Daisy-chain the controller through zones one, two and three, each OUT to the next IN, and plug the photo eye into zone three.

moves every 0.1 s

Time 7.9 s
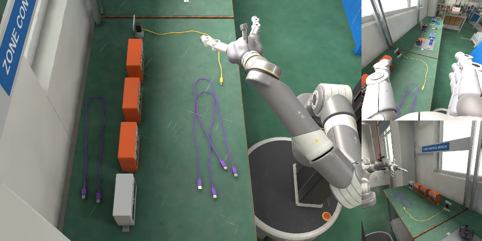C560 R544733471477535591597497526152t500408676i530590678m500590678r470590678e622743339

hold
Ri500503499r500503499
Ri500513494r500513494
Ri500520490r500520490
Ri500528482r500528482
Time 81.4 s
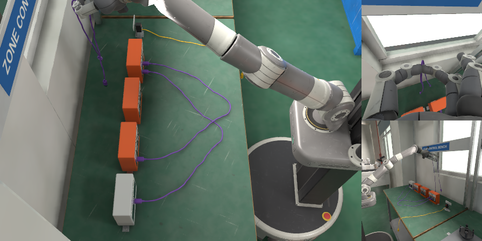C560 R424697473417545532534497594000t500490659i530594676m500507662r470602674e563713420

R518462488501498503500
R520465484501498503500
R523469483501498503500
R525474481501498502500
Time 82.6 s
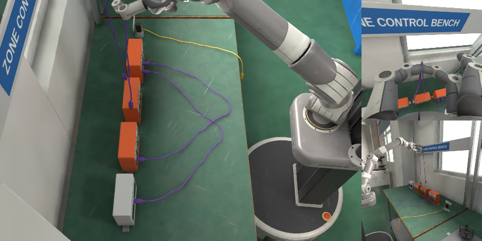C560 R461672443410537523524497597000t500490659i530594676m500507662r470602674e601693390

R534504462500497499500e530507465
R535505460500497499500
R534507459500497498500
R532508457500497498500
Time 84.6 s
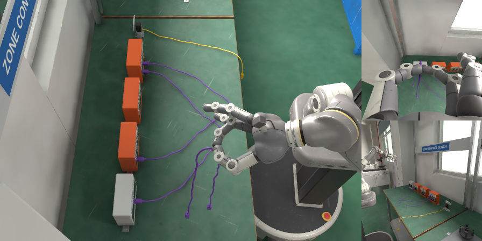C560 R523698344412547506505497600000t500490659i530594676m500507662r470602674e647741339

R519518466500498496500e503519494
R510511481e502510497
hold
hold
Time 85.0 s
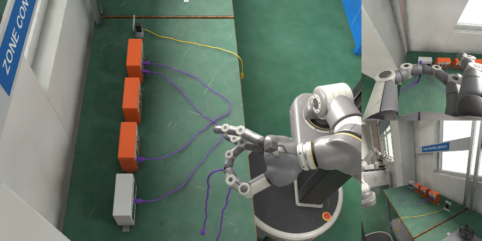C560 R528703335414550505504497600000t500490659i530594676m500507662r470602674e648747337

hold
hold
R508509491500499498500e502508498
R516520482500499496500e501519495
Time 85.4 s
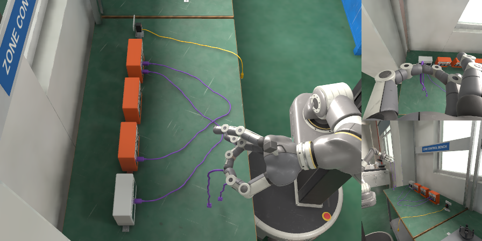C560 R530705334414552504503497600000t500490659i530594676m500507662r470602674e649748337

R518524482500499496500e500524494
R515526489500499495500e499523495
R513527497499499494500e499521496
R511528502500499494500e500519497
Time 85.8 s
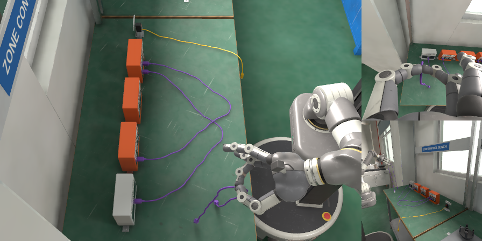C560 R537716328418557503501497600000t500490659i530594676m500507662r470602674e649759334

R510529508500499494500e500520497
R508531515500499493500e501517498
R506533522500500492500e503515499
R505534527500500492500e500515499
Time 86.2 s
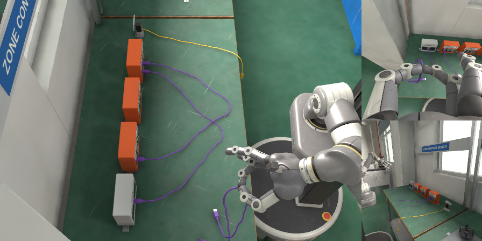C560 R540729333423563501499497600000t500490659i530594676m500507662r470602674e649768333

R503534533500500492500e498515499
R501535539500501492500
R501535542501501491500
R501534542501501491500e495504499
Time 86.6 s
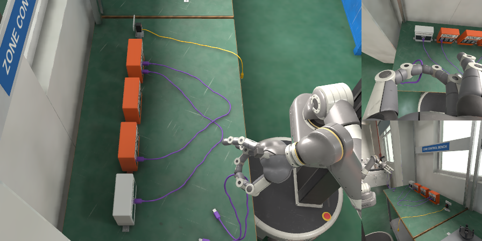C560 R542747351432573502499497600000t500490659i530594676m500507662r470602674e650772333

R500534542500501492500
R498535542500501492500
R501535542501500492500
R501534542501500492500
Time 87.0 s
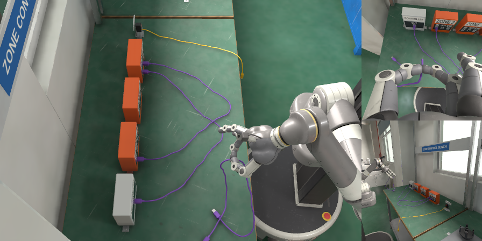C560 R542762369440580502499497600000t500490659i530594676m500507662r470602674e648772333

R499534541500501492500
R499534542500501492500
R500534542501501493500
R501534542501501493500
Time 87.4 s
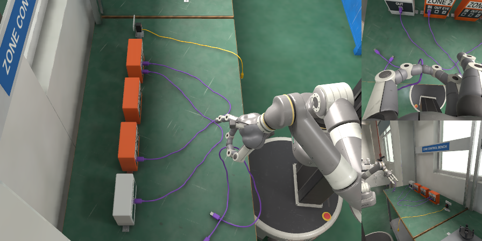C560 R542776386449586501499498600000t500490659i530594676m500507662r470602674e643767333

R500534542501501492500e473489501
R500534542500501492500e467490502
R500534542500501493500e466490503
R500534542501500493500e465486505
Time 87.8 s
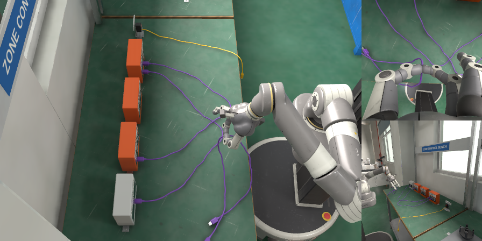C560 R542794407461592502499498600000t500490659i530594676m500507662r470602674e629762333

R500534541501500493500e464482508
R500535540500501493500
R500533537500501494500
R500531535501501495500
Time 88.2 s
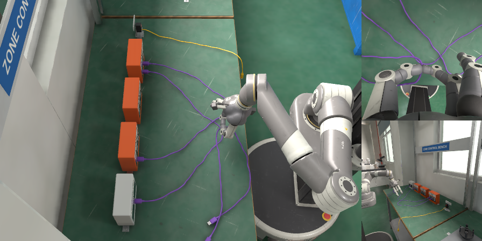C560 R542808422470595502499498600000t500490659i530594676m500507662r470602674e611755338

R500528532501501495500
R500526529501500496500
R500523526501500497500
R500521522501501497500
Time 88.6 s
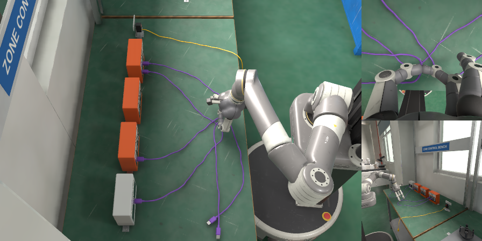C560 R542822437477597502499498600000t500490659i530594676m500507662r470602674e595755344

R500518519501500497500e476510512
R500517517500500497500
R500516516
R500515514501500499500
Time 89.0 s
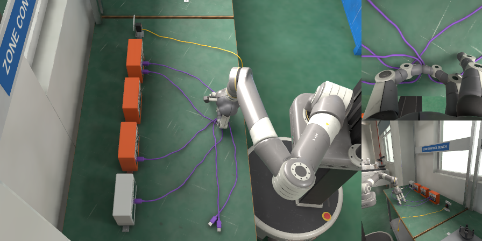C560 R542829445481598502499497600000t500490659i530594676m500507661r470603673e585758350

R501511508
hold
hold
R500504500496500501500
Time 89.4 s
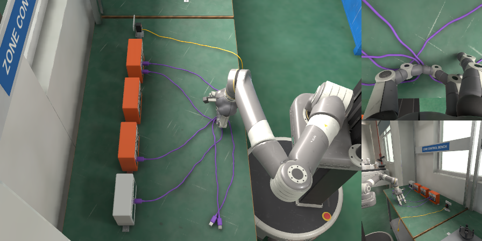C560 R542831447483598507499493600000t500491658i530594676m500507661r470606671e585761349

hold
hold
hold
hold
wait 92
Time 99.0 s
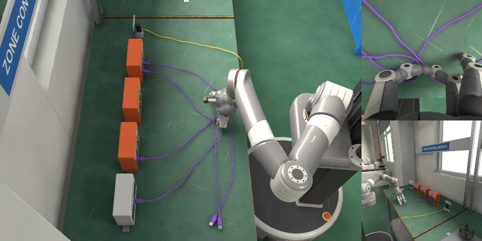C560 R542831447483598507499493600000t500491658i530594676m500507661r470606671e585762349

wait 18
Rr500502499
Rt500518486i500504499m500471477r500503498
Rt500504493i500516492m500488489r500507496
Rt500490499i500527484m500508498r500510492
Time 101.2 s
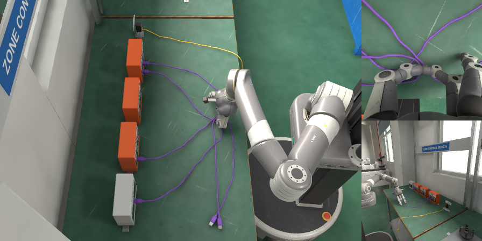C560 R542832447483598506499494600000t500489657i530603672m500507659r470611668e584761349

Rt500486500i500521487m500515500r500517486
Ri500515488r500512490
Ri500507494r500508493
Ri500505496r500502498
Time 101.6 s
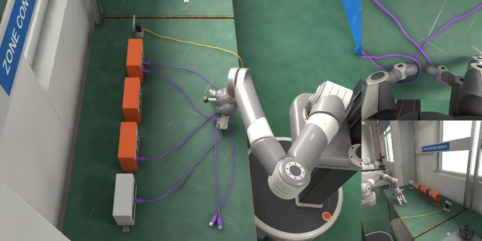C560 R542832447482598503499497600020t500477658i530621660m500521660r470625657e583760351

hold
hold
Ri500501499
hold
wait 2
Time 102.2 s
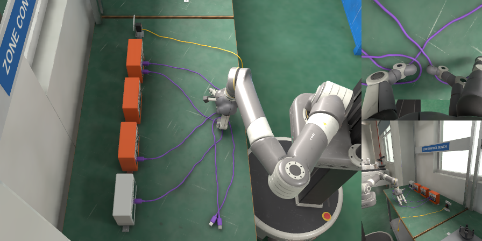C560 R542832447482598503499497600022t500476658i530625657m500521660r470625656e583759351

R500489496500498501500
R499480490500494501500
R499481481500489502500
R498486473500484503500
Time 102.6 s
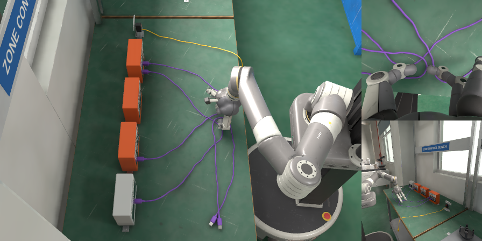C560 R542825441479598501487496599022t500476658i530625657m500521660r470625656e588753349

R497489469499482504500e527485489
R497491468498482504500
R497492469499482503500
R497492468499482503500
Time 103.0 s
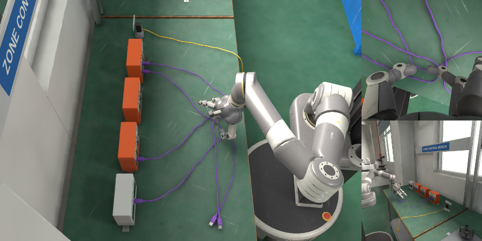C560 R541821427475597493460496591022t500476658i530625657m500521660r470625656e601746344

R497491468498482503500
R497491468497482503500
R497492469497482503500e519484499
R497492469498482503500
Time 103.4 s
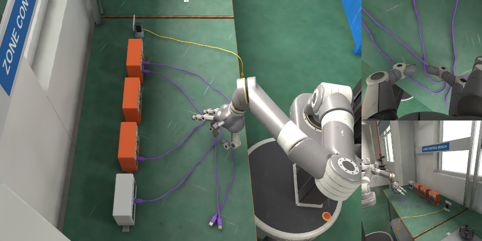C560 R539817412474595483436496577022t500476658i530625657m500521660r470625656e611739343

R497491468498482503500
R498491468497482503500
R498491469497482503500
R497491468497482502500
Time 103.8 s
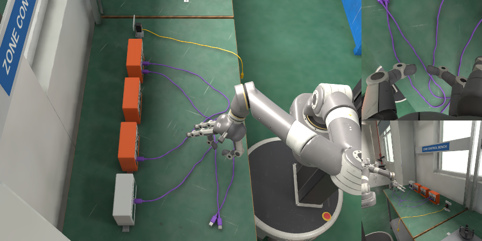C560 R538813397476593473417495556022t500476658i530625657m500521660r470625656e619731344

R497491468496482502500
R497491469496482502500e506483508
R497492469497482502500
R497492468497482501500
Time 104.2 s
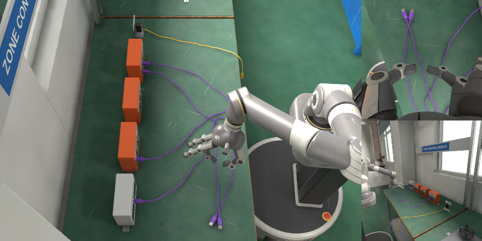C560 R537809383482591462405494531022t500476658i530625657m500521660r470625656e623723348

R497493469497482501500
R497497470496483501500
R497510471496484501500
R498522474497486501500e487505500
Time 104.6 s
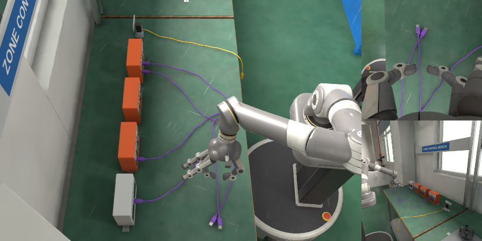C560 R536811369492589454400494505022t500476658i530625657m500521660r470625656e622717352

R498527481498490501500e487512495
R499526488499494500500e488513494
R500516495499497500500
R500505499
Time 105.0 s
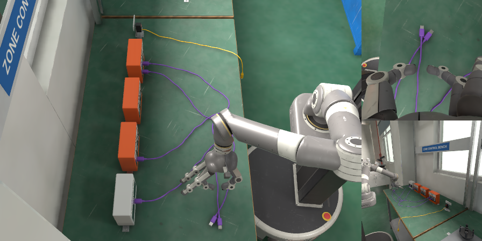C560 R536820364496588453400494496022t500476658i530625657m500521660r470625656e617722350

hold
hold
R501509502500504500500
R503518504500508500500
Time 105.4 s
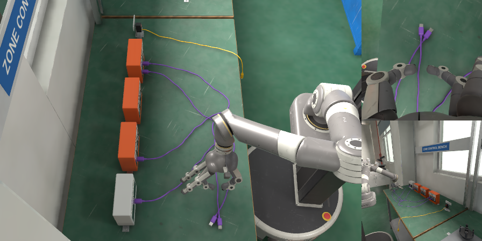C560 R536823365494588453400494501022t500476658i530625657m500521660r470625656e617723349

R503522504500508500500
R502522504500506500500
R501520502
R501516501500501500500e498514493
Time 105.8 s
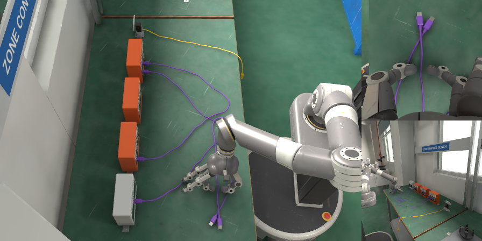C560 R537832366491588453401494508022t500476658i530625657m500521660r470626656e616730346

R500508500r500499501e499510495
Re499504498
R500504501
Rr500496504
Rt500503501m500496500
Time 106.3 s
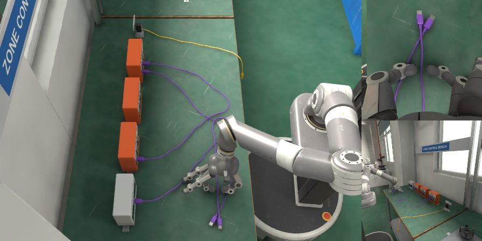C560 R537832366490588453401493508021t500477657i530625657m500521660r470628654e616732344

Rt500504501m500495500r500497503
Rm500495500
Rt500504501m500495500
Rm500495500
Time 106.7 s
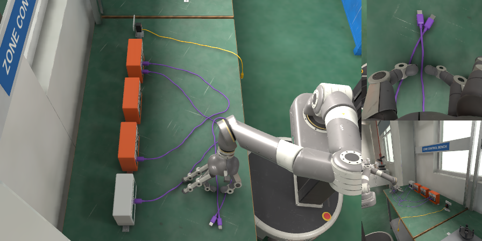C560 R537832366490588453401493508013t500480657i530625657m500516660r470627654e616732344

R499503500500501499500t500503501m500495500
Rt500503501m500495500
Rt500504501m500495500
Rt500504500m500495499
